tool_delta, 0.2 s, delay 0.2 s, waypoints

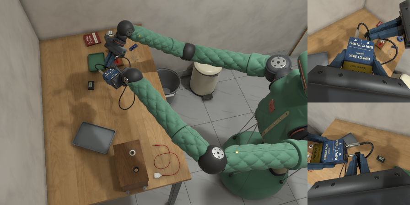R -236 1155 940, -49 69 -54, -76 -3 65, 11. L -197 1162 853, -54 68 49, 67 0 74, 70. Camera 1457, 1 86 52, 100 -1 0

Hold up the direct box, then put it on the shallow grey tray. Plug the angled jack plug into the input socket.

R501483499500499503489 L501500499500500500490
